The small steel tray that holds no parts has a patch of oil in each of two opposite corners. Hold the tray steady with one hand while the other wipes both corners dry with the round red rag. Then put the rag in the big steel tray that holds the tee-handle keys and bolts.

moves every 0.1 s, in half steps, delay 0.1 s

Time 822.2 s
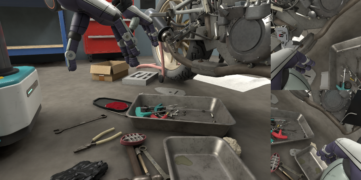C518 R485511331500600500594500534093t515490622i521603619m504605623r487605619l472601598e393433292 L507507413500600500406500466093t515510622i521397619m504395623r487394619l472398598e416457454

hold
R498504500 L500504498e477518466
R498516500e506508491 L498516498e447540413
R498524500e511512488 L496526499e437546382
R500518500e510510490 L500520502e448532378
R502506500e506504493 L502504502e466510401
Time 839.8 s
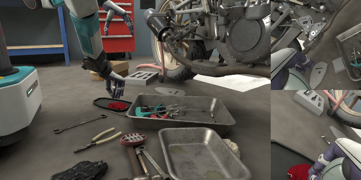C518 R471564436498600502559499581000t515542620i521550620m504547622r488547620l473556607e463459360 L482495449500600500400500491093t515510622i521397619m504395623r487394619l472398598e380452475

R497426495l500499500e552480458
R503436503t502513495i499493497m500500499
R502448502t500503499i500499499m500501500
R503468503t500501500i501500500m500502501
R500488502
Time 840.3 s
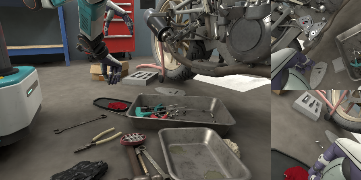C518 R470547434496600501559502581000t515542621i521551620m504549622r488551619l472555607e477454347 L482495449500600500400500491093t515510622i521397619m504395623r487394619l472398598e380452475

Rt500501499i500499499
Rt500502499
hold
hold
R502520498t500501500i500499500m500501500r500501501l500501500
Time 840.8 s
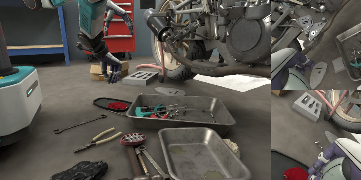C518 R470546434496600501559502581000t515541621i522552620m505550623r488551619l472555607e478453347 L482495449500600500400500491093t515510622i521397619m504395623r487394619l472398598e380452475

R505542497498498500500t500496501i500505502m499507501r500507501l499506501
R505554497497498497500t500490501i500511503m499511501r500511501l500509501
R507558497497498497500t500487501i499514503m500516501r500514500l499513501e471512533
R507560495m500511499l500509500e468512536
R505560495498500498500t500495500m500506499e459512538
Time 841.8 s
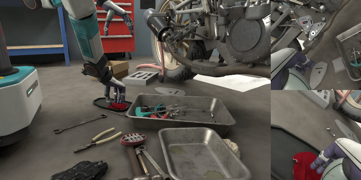C518 R473573433498600498558503582024t515528622i521567623m504567623r488567620l472570608e460459363 L482495449500600500400500491093t515510622i521397619m504395623r487394619l472398598e380452475

R498514498
R498510500
R500506500
Rl500500501
R498504498t500501500i500498500m500501501r500497500l500496501
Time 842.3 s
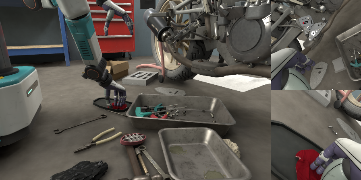C518 R473576433498600498558503582022t515528622i521566623m504566622r488567620l472569607e453458371 L482495449500600500400500491093t515510622i521397619m504395623r487394619l472398598e380452475

R499504496t500505500i500495499m500497501r500494500l500494500
R497504493t500505500i500495499r500494500l500499500
Ri500496499m500497501r500494500l500501500
Rt501504500m500497501r500494500l500498500
Rm500497501r500494500l500493500
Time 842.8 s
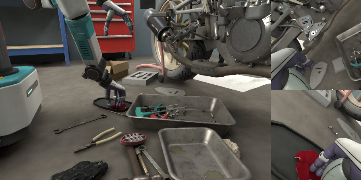C518 R473576433498600498557503582014t514531622i521560622m504560622r488560620l472567608e452458372 L482495449500600500400500491093t515510622i521397619m504395623r487394619l472398598e380452475

Rt501504500i500501500m500497501r500494500l500492500
Rt501499500m500497501r500494500l500493499
Rm500497501r500494500l500493499
Ri500506501m500497501r500494499
Rm500498501l501498500
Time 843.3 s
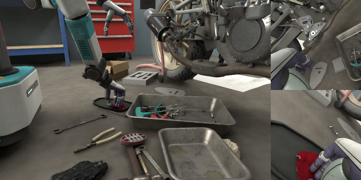C518 R473576433498600498558503582009t514532621i521560622m504552622r487550620l472555607e452458372 L482495449500600500400500491093t515510622i521397619m504395623r487394619l472398598e380452475

Rm500498501l501498500
R497504493500500500500m500497501l500496499
Rt501504500i500502501m500501501r500506500l500502500
R498504491t502512498i500497500m500500499
Rt502518494i500493498m500498498r500504500l500503501
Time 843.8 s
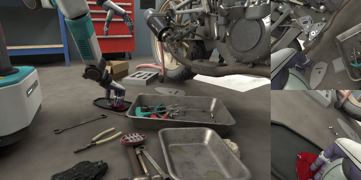C518 R473576433499600498557502582007t515533621i521562623m504549622r487550619l472553607e452458373 L482495449500600500400500491093t515510622i521397619m504395623r487394619l472398598e380452475

Rt502517494i500492498m500496499l500499500
R498502491r500499500
R498502489i500495499
R496504489r500498500l500499500
Rt501512495i500494498m501496498
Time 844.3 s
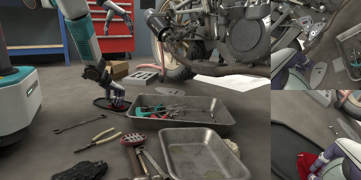C518 R472576432499600498557502582000t517542620i521558622m504548622r487552619l472553607e453458371 L482495449500600500400500491093t515510622i521397619m504395623r487394619l472398598e380452475

R496504489m501495498r500498500l500498500
R494504489
hold
hold
hold
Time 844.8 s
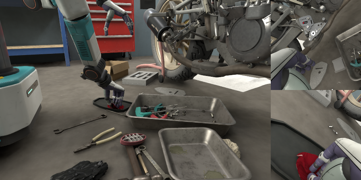C518 R472576432499600498557502582000t517542620i521558622m504548622r487550619l472552607e453459370 L482495449500600500400500491093t515510622i521397619m504395623r487394619l472398598e380452475

hold
hold
hold
R497496493e503508474
R497484493
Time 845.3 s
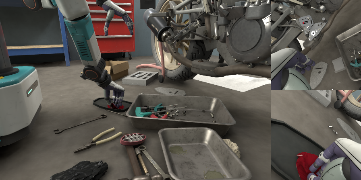C518 R472576432499600498557502582000t517542620i521558622m504548622r487550619l472551607e453459370 L482495449500600500400500491093t515510622i521397619m504395623r487394619l472398598e380452475

R502466498t500512495
R504454501
R500444500
R500434500
R500428500
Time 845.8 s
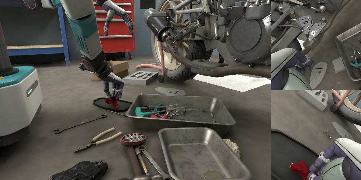C518 R472565431499600498558503582000t518543620i521558621m504549623r487550619l472551607e463460354 L482495449500600500400500491093t515510622i521397619m504395623r487394619l472398598e380452475

R500428500
R500434500e537484469
R500446500e533486480
R500470502
hold
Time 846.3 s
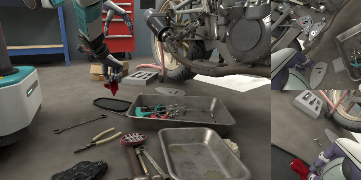C518 R472547431499600498558502582000t518543620i521558621m504549623r487550619l472551607e473456343 L482495449500600500400500491093t515510622i521397619m504395623r487394619l472398598e380452475

R500500500
hold
hold
hold
hold
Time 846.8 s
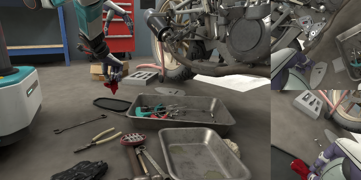C518 R472547431498600498558503582000t518543620i521558621m504549623r487550619l472551607e474456343 L482495449500600500400500491093t515510622i521397619m504395623r487394619l472398598e380452475

hold
hold
hold
hold
hold
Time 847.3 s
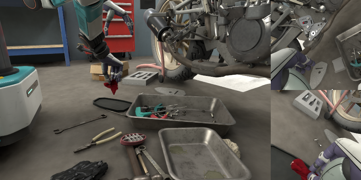C518 R472547431498600498558503582000t518543620i521558621m504549623r487550619l472551607e474456343 L482495449500600500400500491093t515510622i521397619m504395623r487394619l472398598e380452475

Lt505498501i500498499m500499500
Lt531480502i501488494m500492498r500497499
Lt555450491i503474485m500476491r499489495l498496497
Lt553424471i505469477m500470486r497478487l495493495
Lt519414455i504479483m500470482r496472479l491487489
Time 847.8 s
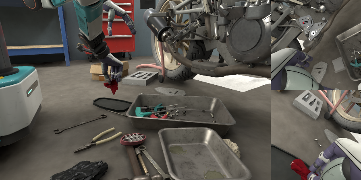C518 R472547431498600498558503582000t518543620i521558621m504549623r487550619l472551607e474456343 L482495449500600500400500491085t560479620i523378609m504379618r487387616l470396597e380452475

Lt486432461l491487487
Lt477462477i501497497m501490491
Lt486487493i501497497m501493492r499494493l498497496
Lt492496499i500497497r499496495l499497496
R505504487500502500500 Li500497497m500497497
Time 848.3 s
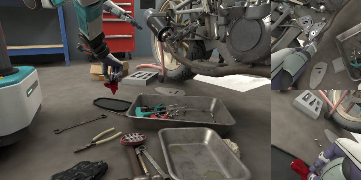C518 R472547431498600498558503582000t518543620i521558621m504549623r487550619l472551607e474456343 L482495449500600500400500491026t559398575i527361594m505352599r483361595l461382584e380452475

R513514466500506500500 Li500498497
R522522445500510500500 Lt499499499
R526528434500514498500
R525534430500514500500e488502459
R523540429500514500500e487502465
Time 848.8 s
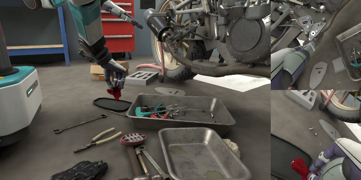C518 R477553419498600498564503576000t518543620i521558621m504549623r487550619l472551607e472457335 L482495449500600500400500491027t555396574i527359591m505350597r483359593l460380581e380452475

R518548434500512498500e479506475
R508560442500508498500e471512492
R496564450500506500500
R477558456
R469546463
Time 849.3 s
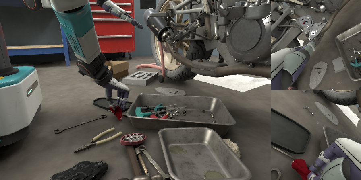C518 R479568402498600498571503571000t518543620i521558621m504549623r487550619l472551607e466459330 L482495449500600500400500491027t555396574i527359591m505350597r483359593l460380581e380452475

R472536469
R480524477
R484516486
R489510494t499508496i499497499m500497498r500503501l500503501
R497504497t498495500i500506501m499511501r500509501l498512502
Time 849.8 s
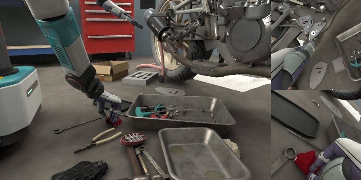C518 R473576396498600498571503571000t518543620i521558621m504549623r487550619l472552607e457462331 L482495449500600500400500491027t555396574i527359591m505350597r483359593l460380581e380452475

Rt498479502i500517501m499523501r499527502l499524501
Rt498473503i500520501m500525501r500525501l501523500
Ri500519501m501520500r501515499l502516499
Ri500511500m501520499r501507498l501508499
Ri500502500m501517499
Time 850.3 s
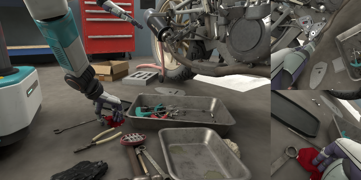C518 R473577395499600498571502571043t515518622i521580623m504573622r488576620l472578607e456462331 L482495449500600500400500491027t555396574i527359591m505350597r483359593l460380581e380452475

Rm500513499
Ri500497500
Rm499496501
Ri500498500m499492501
Rm500492501
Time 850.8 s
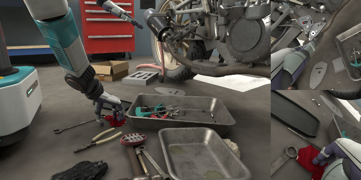C518 R473577396499600498571502571051t515516622i521579623m504586622r488579619l472581607e456462331 L482495449500600500400500491027t555396574i527359591m505350597r483359593l460380581e380452475

R500494498m500494501
R498486498
R497478497t500502500i500497500r500497500l501496501
R493472494t500505500i500493500m500497500r500493500l501493501
R490468490t500508500i500490500m500494500r500490500l500493501e515488466
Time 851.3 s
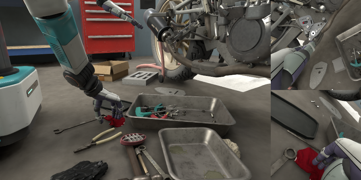C518 R472573395499600498571502571045t515517622i521577623m504578623r488578619l472578607e458461328 L482495449500600500400500491027t555396574i527359591m505350597r483359593l460380581e380452475

R486468487t500510500i500495500r500495500l500495500
R488472487t500503500i500496500m500494500r500495500l500495500
R488478489t500503500i500498500m500494500l500497500
R491484492t500502499m500499500
Rt500509498i500495499m500498499
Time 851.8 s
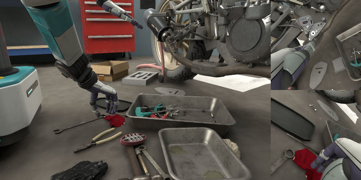C518 R469566392499600498571502571028t515525622i521568623m504569623r488568619l472570608e460458319 L482495449500600500400500491027t555396574i527359591m505350597r483359593l460380581e380452475

Rt500502500i500499500m500499500
Rt500504499i500498499m500497499
Rt499497501i500502500m500499500
R504500501500492500500
R510500502500476500500i500502501
